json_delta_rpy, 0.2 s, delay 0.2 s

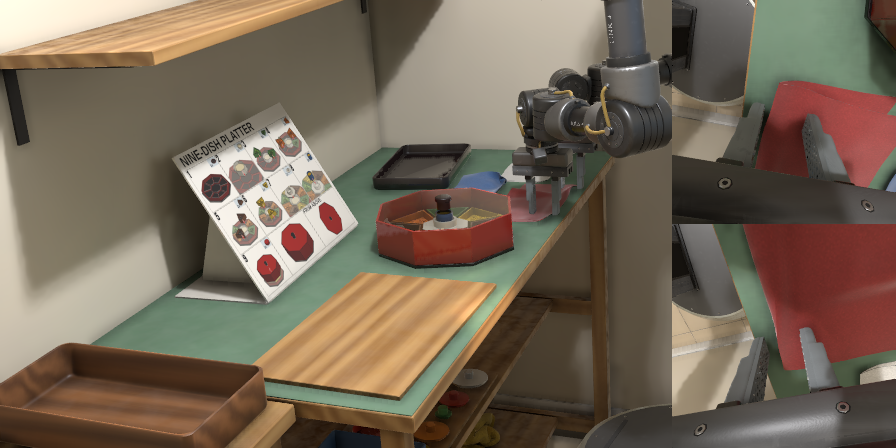R 287 -74 20, 0 0 -100, 99 13 0, 30. L 272 104 21, 0 0 -100, 99 13 0, 37. Base. Camera -557 1975 695, 56 -77 -31, -83 -55 -10

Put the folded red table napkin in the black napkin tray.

{"right": {"position": {"x": -0.3, "y": 0.1, "z": -1.6}}, "left": {"position": {"x": 0.1, "y": -0.1, "z": -1.8}}}
